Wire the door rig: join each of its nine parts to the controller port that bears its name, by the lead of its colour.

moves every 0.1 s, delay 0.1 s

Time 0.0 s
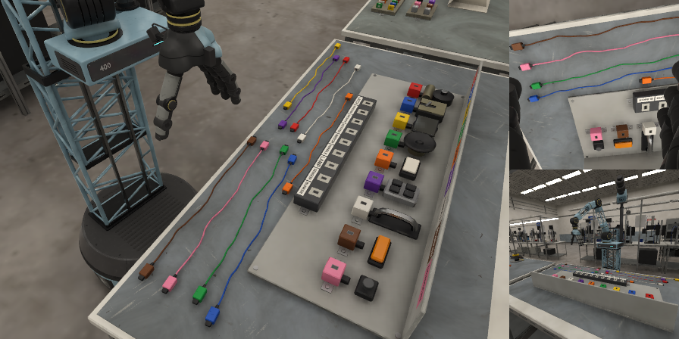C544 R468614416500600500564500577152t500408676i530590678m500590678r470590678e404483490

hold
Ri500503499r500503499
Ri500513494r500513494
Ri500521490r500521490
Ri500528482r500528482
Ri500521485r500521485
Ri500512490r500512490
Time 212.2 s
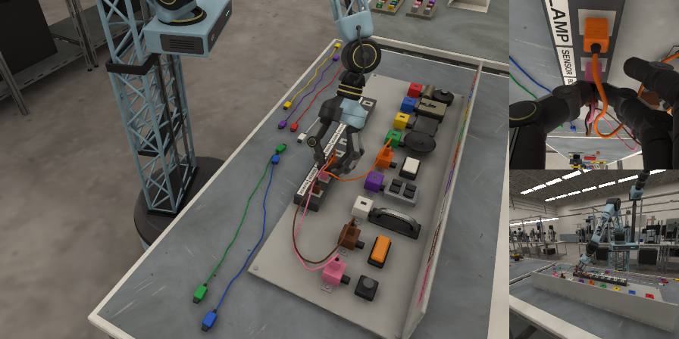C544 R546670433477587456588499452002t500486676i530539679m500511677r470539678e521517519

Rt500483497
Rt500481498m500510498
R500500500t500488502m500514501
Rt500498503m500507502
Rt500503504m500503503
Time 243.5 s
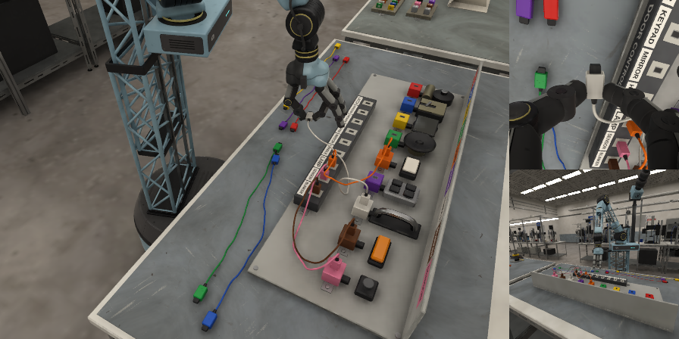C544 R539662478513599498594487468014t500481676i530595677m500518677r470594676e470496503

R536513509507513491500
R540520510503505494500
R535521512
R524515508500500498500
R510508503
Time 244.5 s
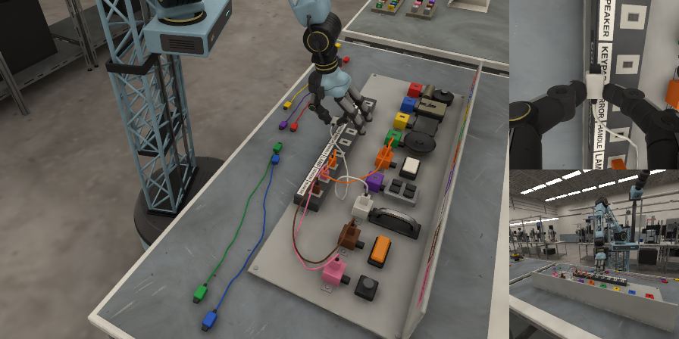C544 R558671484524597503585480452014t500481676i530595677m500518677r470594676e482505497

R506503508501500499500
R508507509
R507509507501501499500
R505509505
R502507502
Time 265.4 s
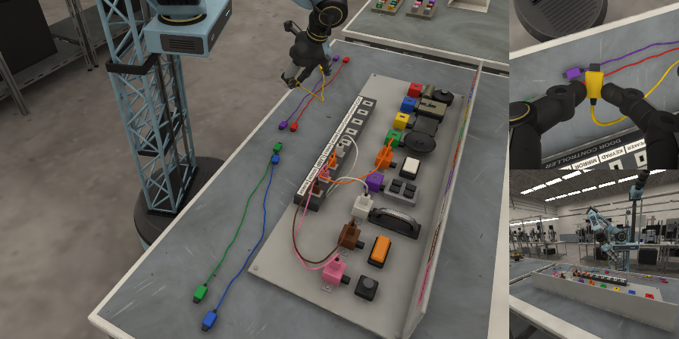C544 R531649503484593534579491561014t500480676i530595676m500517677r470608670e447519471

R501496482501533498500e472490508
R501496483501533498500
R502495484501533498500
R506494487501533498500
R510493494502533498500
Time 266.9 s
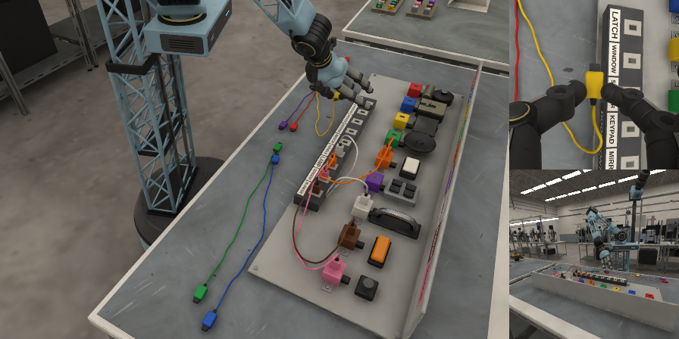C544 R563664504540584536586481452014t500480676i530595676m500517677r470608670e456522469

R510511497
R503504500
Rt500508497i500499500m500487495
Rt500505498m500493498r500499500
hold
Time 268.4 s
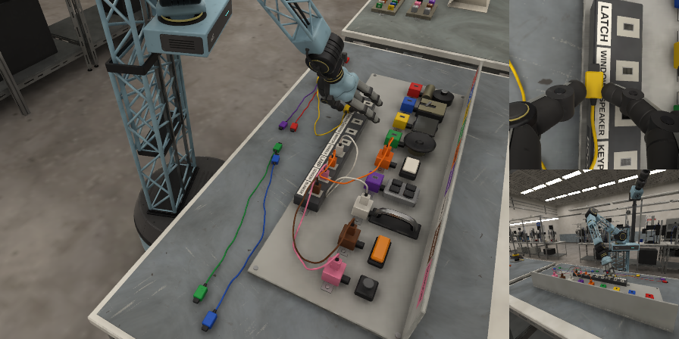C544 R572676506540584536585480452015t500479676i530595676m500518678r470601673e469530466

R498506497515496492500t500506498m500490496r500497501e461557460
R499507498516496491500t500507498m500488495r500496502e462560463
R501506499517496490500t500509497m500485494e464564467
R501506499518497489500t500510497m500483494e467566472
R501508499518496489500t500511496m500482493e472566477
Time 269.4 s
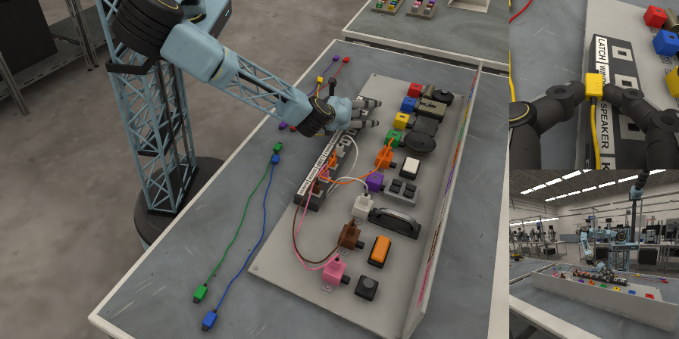C544 R572678506552543574585479452014t500480675i530595676m500517677r470595676e444579442

hold
R501495502t500515494i500502499m500477490r500502499
R501485502t500527487i500504498m500461478r500504498
R510472501497500502500t500536480i500503498m500449465r500503498
R518466498493499504500t500532483i500499500m500454471r500499500
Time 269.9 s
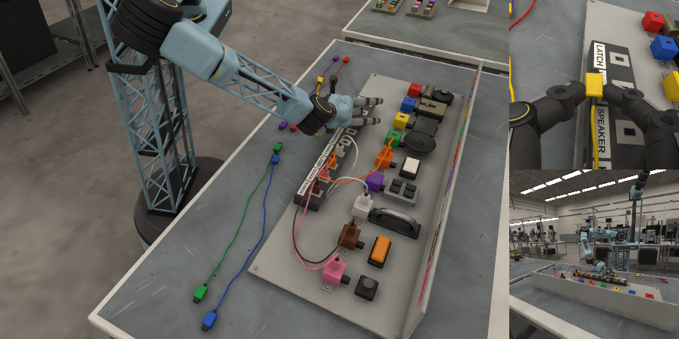C544 R573675506552543574585480452013t500480675i530597675m500517677r470597675e444578443

R522472498486499506500t500526488i500494502m500460478r500494502e528445517
R520482499480500508500t500520491i500492503m500467484r500492503e530442522
R517487500477501508500t500521490i500496502m500466482r500496502e534438529
R517489500477501509500t500525488i500500501m500460478r500500501e539436536
R517491501478501510500t500530484i500503499m500453471r500502499e543438542
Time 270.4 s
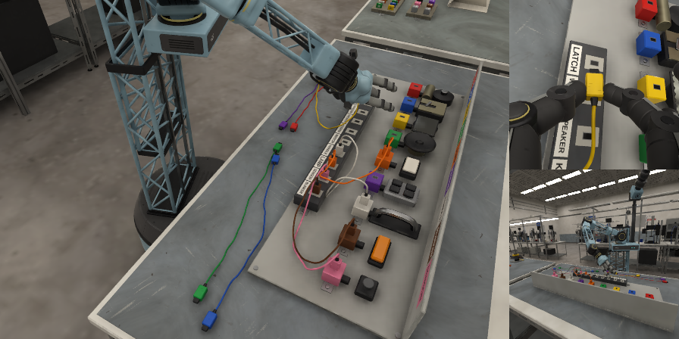C544 R583664505545568558588477458013t500481675i530591677m500517677r470591677e457550452

R516491501479501510500t500534481m500449466r500502499e545442547
R516492501480502510500t500535480m500448463e546447551
R516493501480502510500m500448464e546454554
R516494500481502510500e545461554
R514495500482502510500e542469552
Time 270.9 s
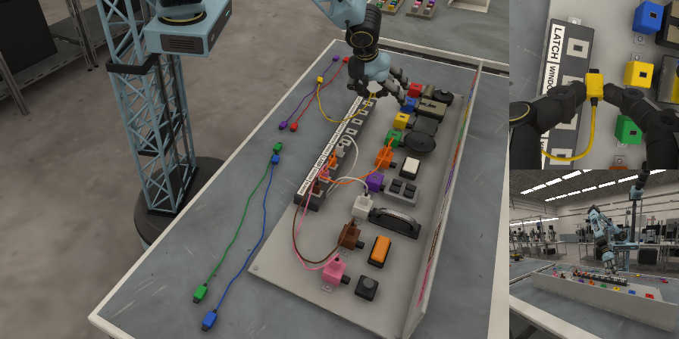C544 R591661505532590529591479464012t500481675i530594676m500517677r470594677e479524475

R514496501483503511500e540477549
R515497501483503511500e540485545
R516498501482504512500e540493540
R517498500481504513500e540501534
R519499500479505515500e545513529
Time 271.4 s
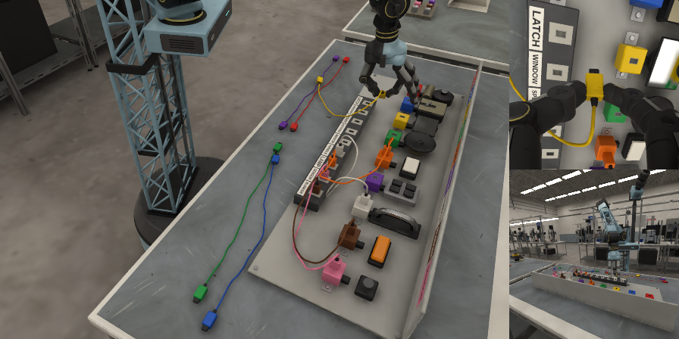C544 R597659505517598503592485464012t500481674i530594676m500517677r470594677e499514497

R522501500477506517500e551526523
R525504500477507517500e554535521
R525505499479506516500e554537526
R526509498484505513500e549538527
R529517497491502508500e540538519
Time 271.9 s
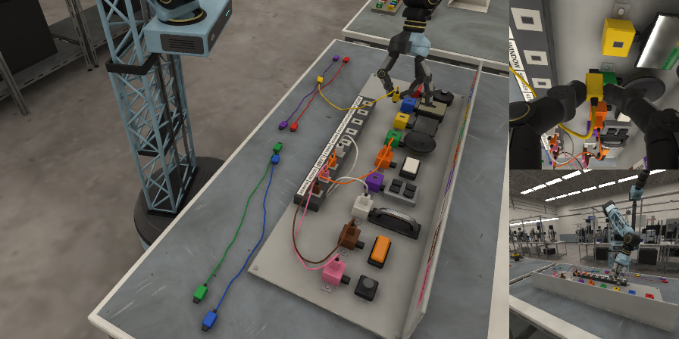C544 R609660504487593465591497458012t500481674i530594676m500517677r470594677e523526509

R527523496496501504500e529535509
R516522496
R505516499
R500508500t500533482m500449465
Rt500528486i500497501m500455472r500497501
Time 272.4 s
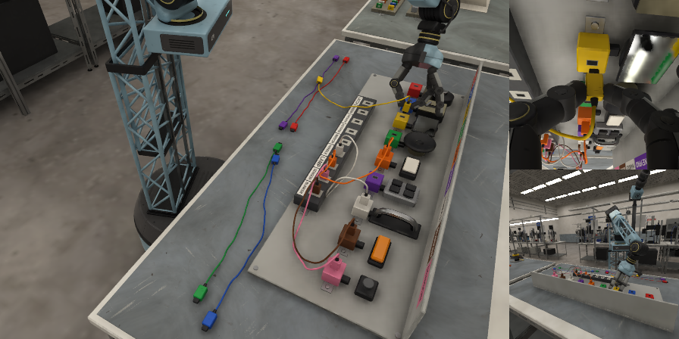C544 R618668503481590460590499456012t500481674i530594676m500517677r470594677e536541514

Rt500524489i500492503m500461478r500492503
R499500500t500518492m500468484
Rt500515494i500497501m500473488r500498501
Ri500503499r500503499
Ri500505498r500505498
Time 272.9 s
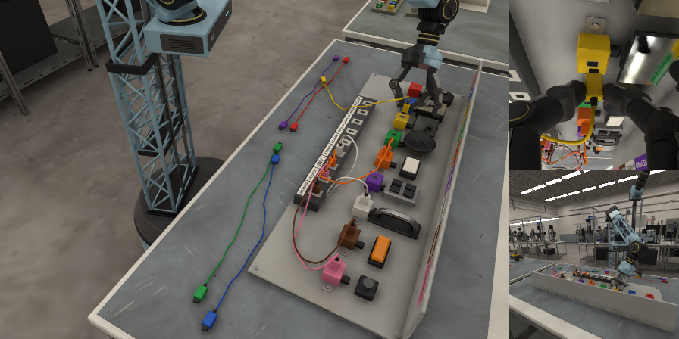C544 R618669502482590460590499456013t500480675i530587679m500517677r470588679e536541514

R500501500499499500500
R499502501498499500500i500504499r500504499
R499503502496499500500
R499503502495499500500
R499503501496499500500
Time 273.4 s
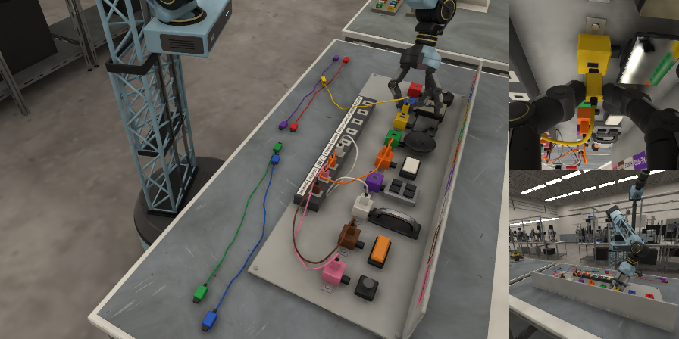C544 R618670503482588457591497458014t500480675i530594677m500517677r470594677e537541515

R499502500497499500500
R499503500
R499504501
R499504500
R500504500
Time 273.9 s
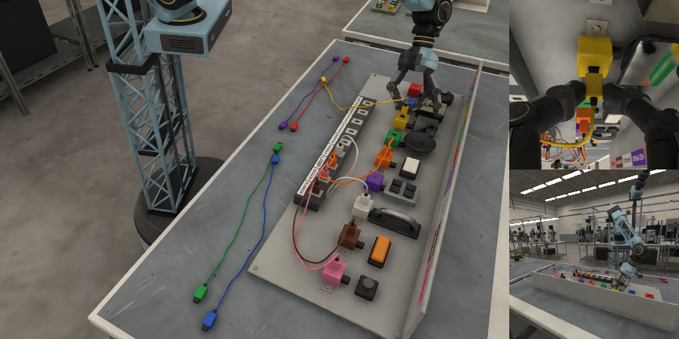C544 R618671503483587453591496459014t500480675i530594677m500517677r470594677e538541518

R500504500
R500504500
R499504499t500519492i500501499m500469484r500501499
Rt500523490m500464480
Rt500526488m500459476
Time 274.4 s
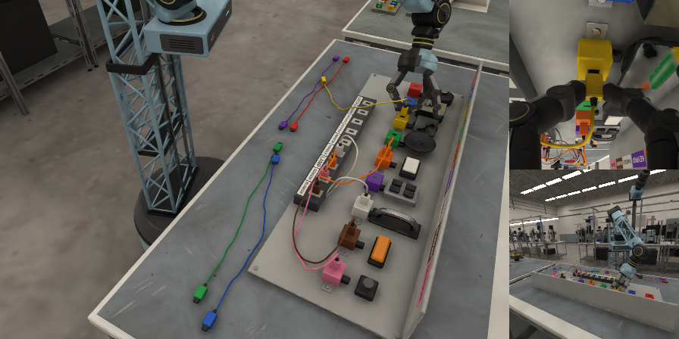C544 R618672503483587453591496459013t500480675i530594677m500517677r470594677e539542518

Rt500530485m500454471
Rt500534481m500450465
Rt500535480m500448463
R500504499
R500506499t500534481
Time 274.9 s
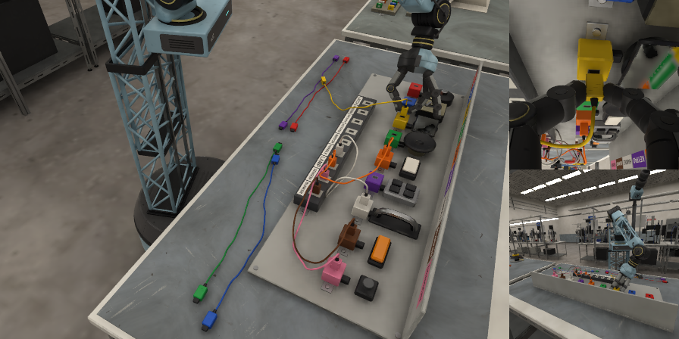C544 R618673503483587453591496459012t500481674i530595676m500517677r470595676e539542518

R500508499
R499510499
R499510498
R499511498
R500508499
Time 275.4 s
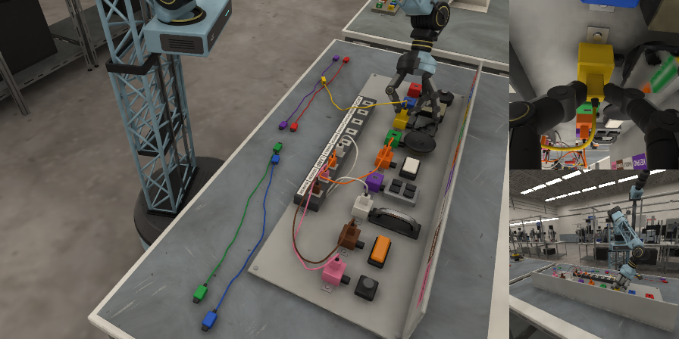C544 R618675503483587453591496459012t500482674i530595676m500517677r470595676e540543518

Rt500534481m500448464
R500506499
R500503499e500504496
R500502499
R500502499
hold
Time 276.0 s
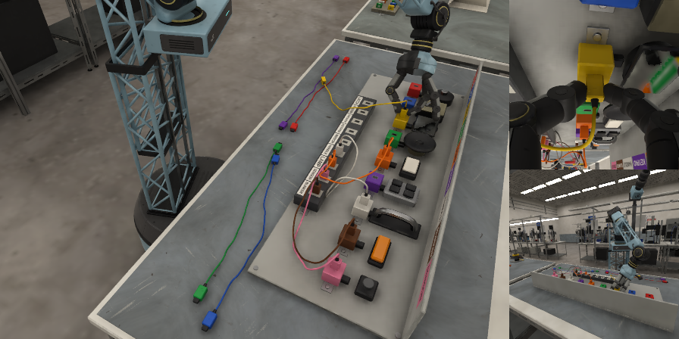C544 R618674503483587453591496459012t500482674i530595676m500517677r470595676e539544517

hold
Rt500520491m500468484
Rt500502499m500496499
Rt500499500m500500501
R500502499
Rt500500499m500500499
Rt500499500m500500499
Rt500496500m500503499
Rt500492501i500514493m500508500r500514493
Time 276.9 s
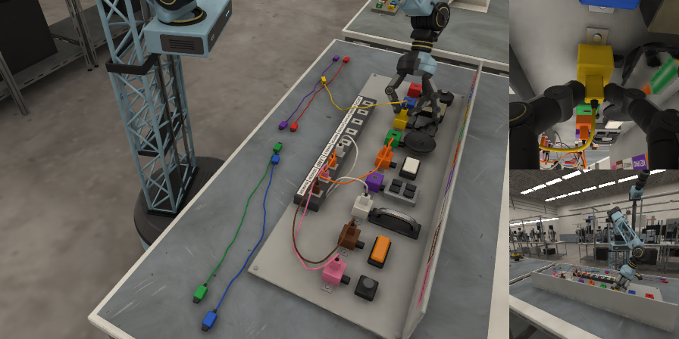C544 R618675503483587453591496459018t500479674i530595676m500520677r470595676e540544517

Rt500490501i500520489m500509500r500520489
Rt500494502i500520488m500506501r500522486
Rt500497501i500516489m500502501r500516489
Ri500512491r500511491
Rr500507494
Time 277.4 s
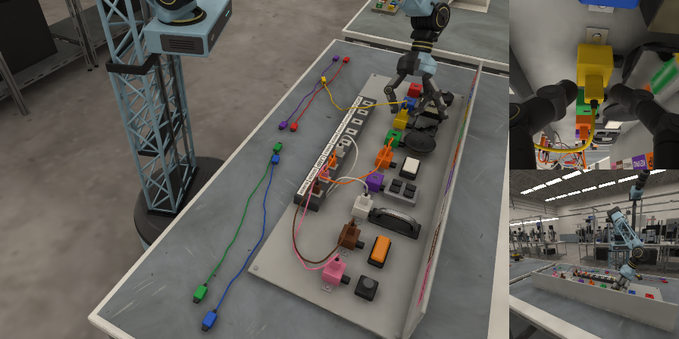C544 R618675503483587453591496459034t500470675i530614666m500528678r470615665e539544517

Ri500504497r500503497
Rr500503497
Rr500503497
Rr500503497
R501496502i500501499m500499500r500505495
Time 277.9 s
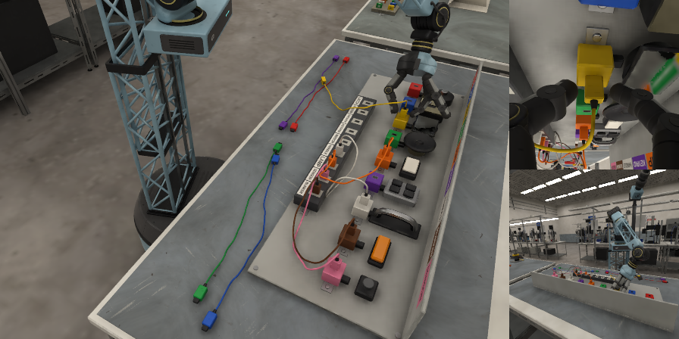C544 R618675503483587453591496459034t500470676i530624658m500528678r470619662e540544517

R503487506t500505499i500498501m500492498r500505496
R507473513t500501500i500501499m500499500r500506494
R510458520501500500500t500504499i500500501m500494498r500505495
R508449527504499501500t500500501i500502499m500503501r500505496e489477507
R502447531510496501500r500503497e481473497
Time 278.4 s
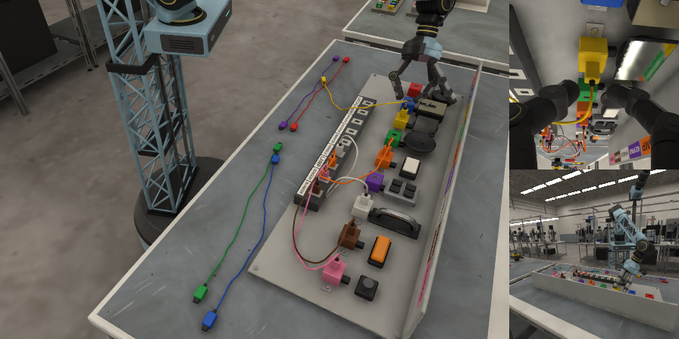C544 R621662509483587454591496459027t500473675i530625657m500523677r470620661e538539521

R488458534515493501500r500503497e473470488
R471477539519491500500t500499500r500505496e466470479
R458496543522490500500r500503497e463474471
R452507542524490500500e462481466
R450513540524490499500r500505496e463488463
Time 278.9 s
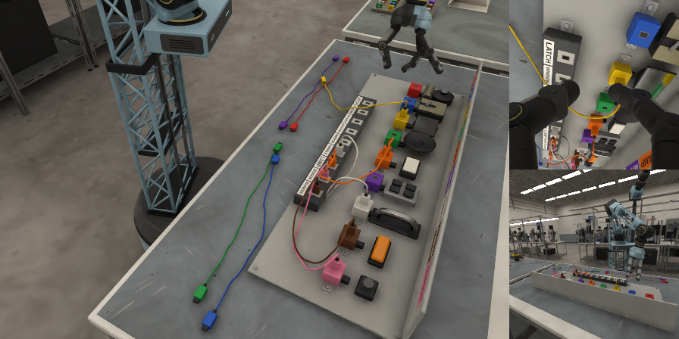C544 R609649529488597479596506473031t500472676i530625657m500526678r470620661e524524514

R450515540524489498500r500505496e464495460
R450517540524489497500e465502457
R451521539524489496500e468511454
R452526537523490495500e472520451
R454531536522490495500e478529451
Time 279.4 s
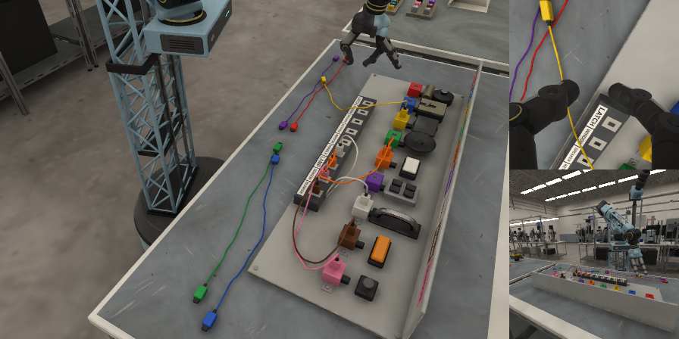C544 R584657550494599516600507496031t500472676i530625657m500526678r470624658e507521496

R458535533519492495500e486533458
R464537529513495497500e497530473
R473533523507498498500e505522486
R482526516e509514496
R490516509502500500500e507507500
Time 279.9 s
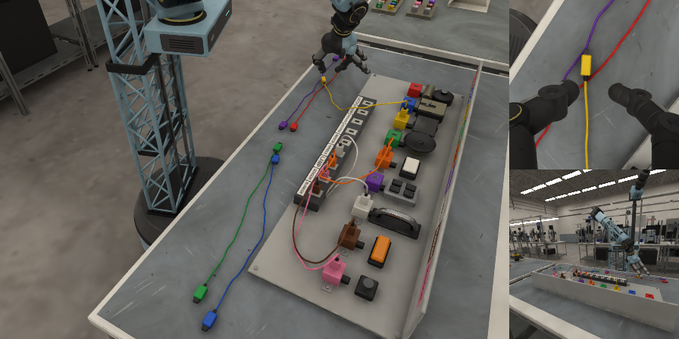C544 R567674565498593537600500507031t500472676i530625657m500526678r470624657e502533481

R496507504e504503501
Re501501500
hold
hold
R499506503
R499513507499500501500
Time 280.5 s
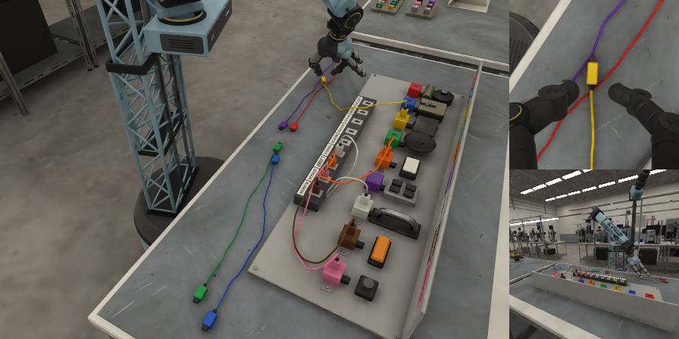C544 R565677567498593538600500507031t500472676i530625657m500526678r470624657e504535481

R499518508
R499519507500500501500
R499516503
R500513501
R500509500e505506501
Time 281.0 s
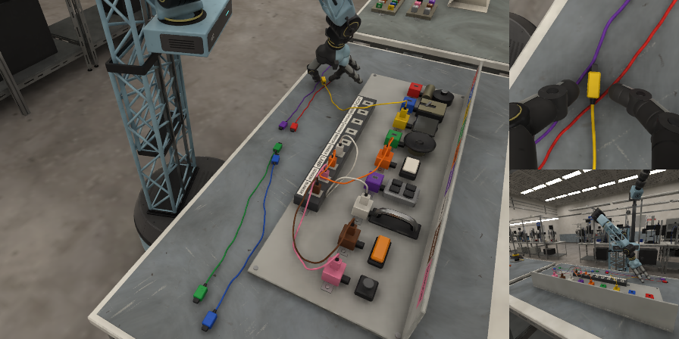C544 R564685570496593538600501507031t500472676i530625657m500526678r470624657e511539483

R500506500e503504500
R500503499e501502500
Re502501502
hold
hold
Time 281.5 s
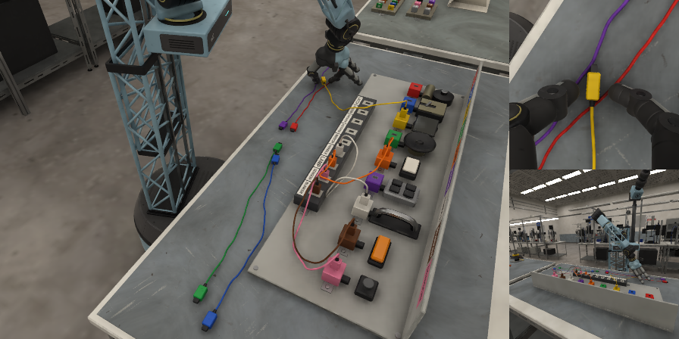C544 R564687570496593538600501507031t500471676i530625657m500526678r470624657e512541483

R500502500
hold
R500501500
hold
Rt500501500
hold
Rm500499500
Rt500505500m500495500
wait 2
Rt500505500m500495500
Rt500505500m500495500
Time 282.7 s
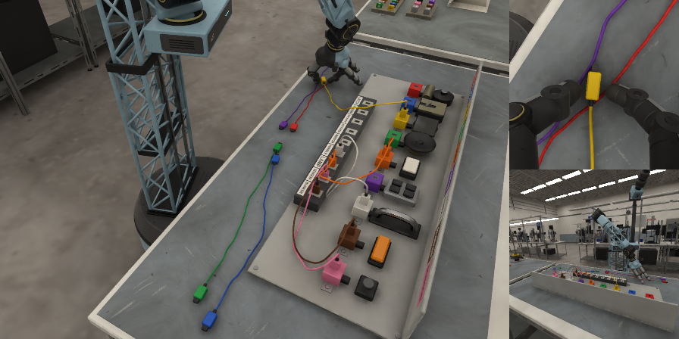C544 R564687570496593537600501507025t500474676i530625657m500523678r470624657e512540483

Rm500495500
Rt500505500m500495500
Rt500505500m500495500
Rt500505500m500495500
Rt500502500m500495500
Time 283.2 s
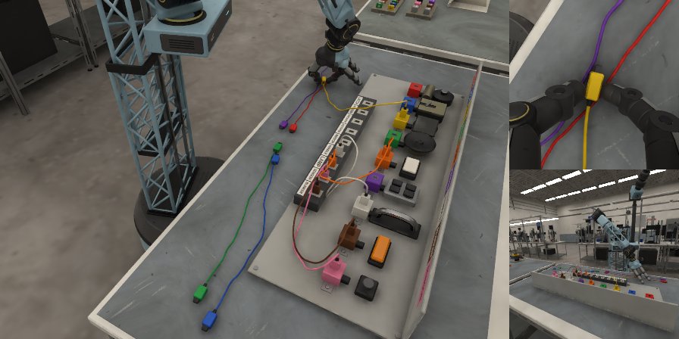C544 R564687570496593537600502507014t500479676i530625657m500516678r470624657e512540483

Rt500504499m500494498
Rt500509497i500496503m500487495r500497503
R500502500t500514495i500492506m500480491r500493506
Ri500493506m500480491r500493506
Rt500514495i500492506r500492506
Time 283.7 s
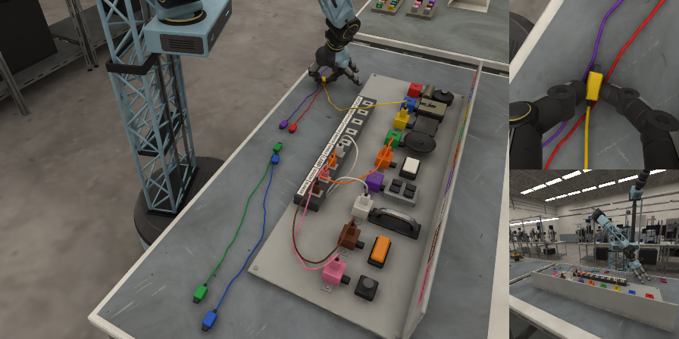C544 R564687570496593537600502507010t500480676i530622659m500514678r470623658e512540483

Ri500492506r500492506
Ri500492506r500492506
Ri500492505r500492505
Ri500492505r500492505
Ri500492505r500493504
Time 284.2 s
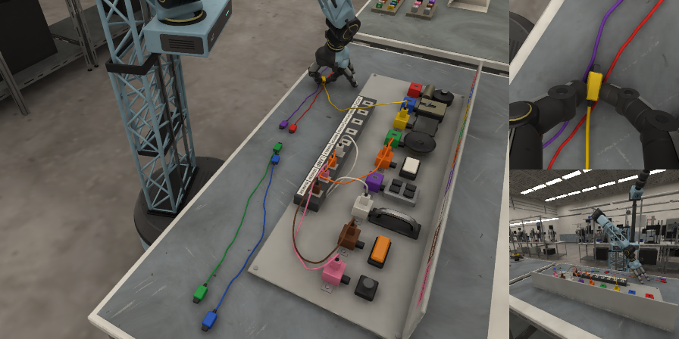C544 R564687570496593537600502507009t500481676i530610669m500513678r470610668e512540483

R500500500i500492505r500492505
R500493499e495497498
R501482498500501500500e489491497
R502465492500503500500t500511496i500499500m500483493r500496502e476481494
R504454484501506499500t500507498m500489496
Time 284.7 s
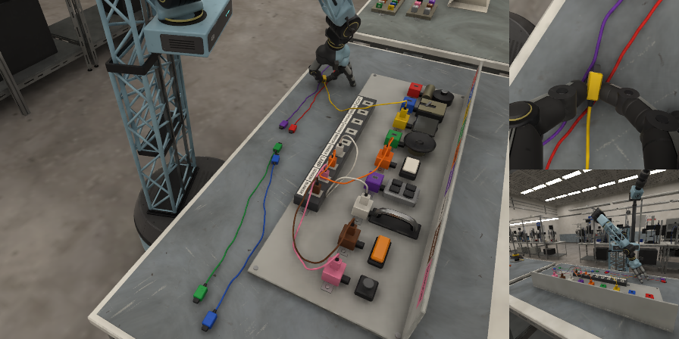C544 R565684569497593537600501506008t500482676i530600675m500513678r470602674e510538483

R507455471503511497500m500490496e456466494
R511465458505516496500t500509497i500498501m500487495r500498501e454469494
R515478448506519495500t500510496i500497501m500485493e455485484
R516490443507519495500t500512495m500483492r500498501
R516499439506518495500t500513495i500497501m500481492
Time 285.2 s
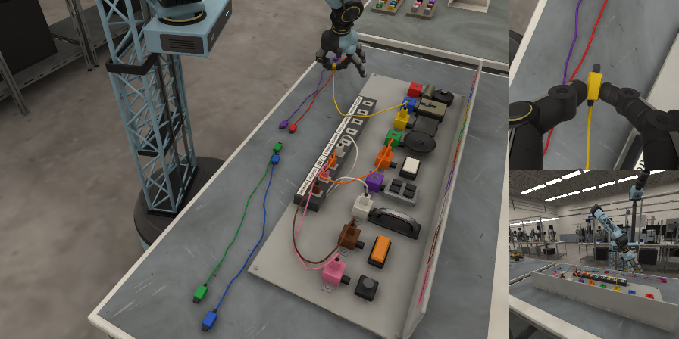C544 R570665553510591541599496485009t500481676i530598675m500514678r470599675e489524479

R516506441504515495500t500511496i500498501m500483493
R516509448502509496500t500507497i500498501m500489495r500498500
R514512455t500508497m500487495e488526478
R511511467t500506498m500491496r500498500e494522484
R507508479m500490496r500498501
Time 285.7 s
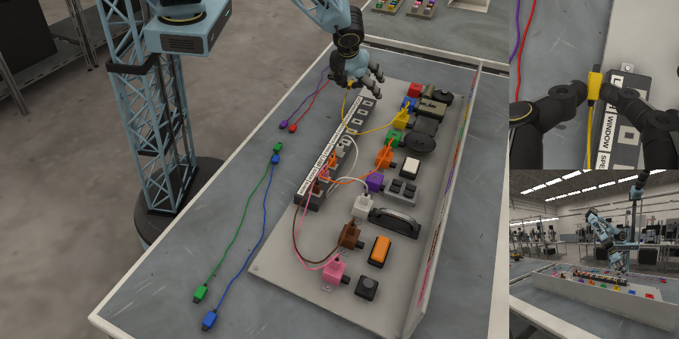C544 R577666527525586544593491465009t500482676i530595676m500514678r470597676e475534465

R503504491t500507498i500501500m500489496r500499501
Rt500506498m500490496
hold
hold
hold
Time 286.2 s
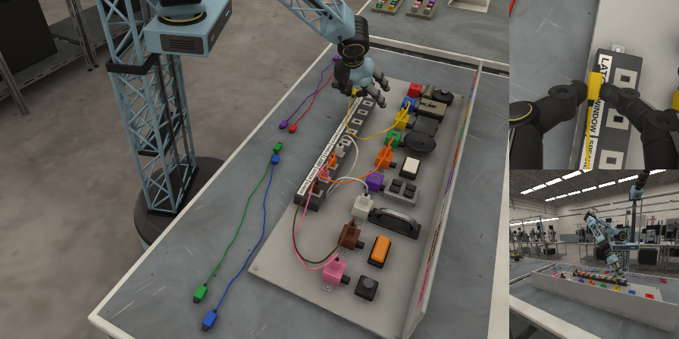C544 R580669519525586544593491464010t500481676i530596676m500514678r470595676e475538463

R502503504500501500500
R505506508
R507510511499501501500
R506512509499501501500
R504511506
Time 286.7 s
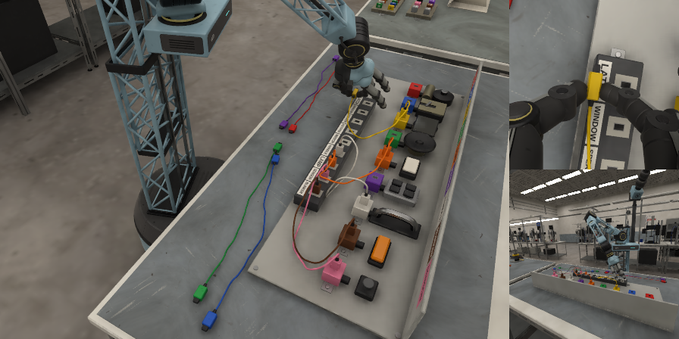C544 R581671521525587543593491464010t500481676i530595676m500514678r470595676e478538464

R501508502
R501505501
R500505501501500499500
R500505500506500497500
R499504498512499495500t500507498i500500499m500489496
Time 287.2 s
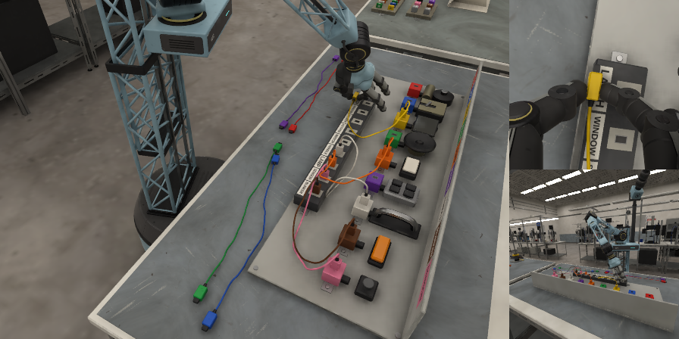C544 R583676524525587543592491463009t500481676i530595676m500514678r470595676e482540464

R499504497515499494500t500508497m500488496
R500505498516499494500t500509496m500486494
R500505499516499494500t500511496m500484494
R500506500516498494500t500512495m500483493
R500506499516498494500t500513495i500499501m500481492
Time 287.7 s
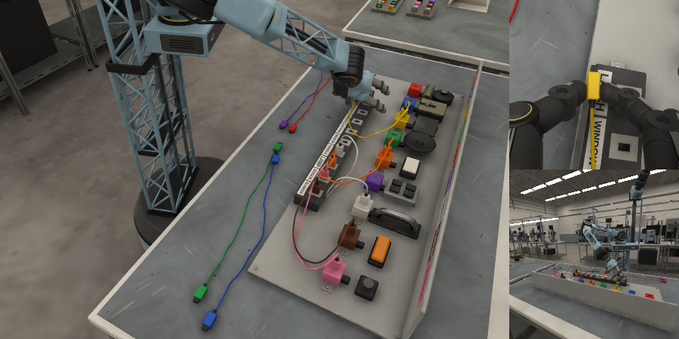C544 R583676524532572562592491463008t500482676i530595676m500513678r470595676e467567448

R500506500517499494500e469576484
R501506500517499493500
R500506500515499494500
R501505501510499496500
hold
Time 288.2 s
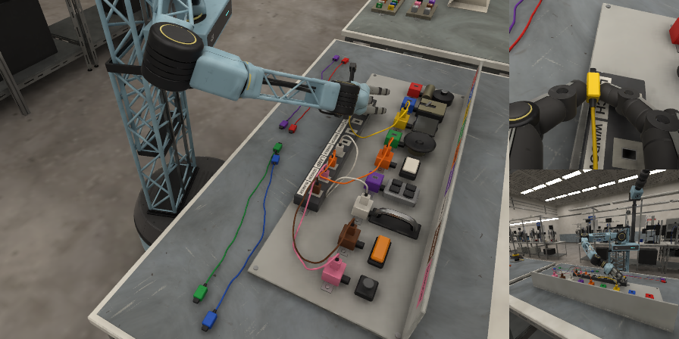C544 R583677523537548580592491462008t500482676i530594677m500513677r470595676e453601441

hold
hold
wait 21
Rm500482493
R500501500t500516493i500502499m500478491r500501499
R500493501t500527486i500505498m500462478r500504498
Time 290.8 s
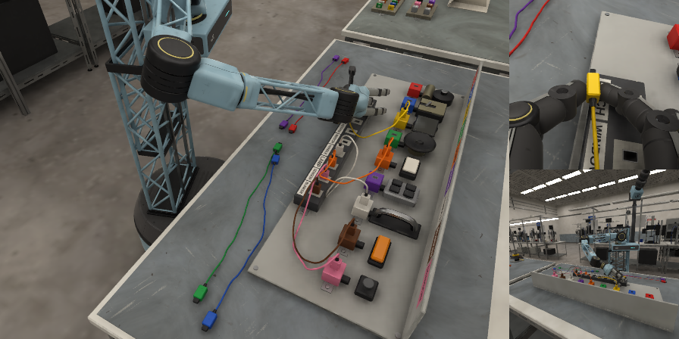C544 R583678523537544581592491462008t500482676i530594677m500513677r470595676e451606441

R500480501t500538477i500504498m500448462
R499460501500498500500t500536479i500501500m500449464r500501500
R499447499500495501500t500530484i500496502m500455471r500495502
R499454490500486501500t500525488i500492503m500461478r500492504e518466503
R499468481500477501500t500520491i500495502m500467483r500494503e540466508
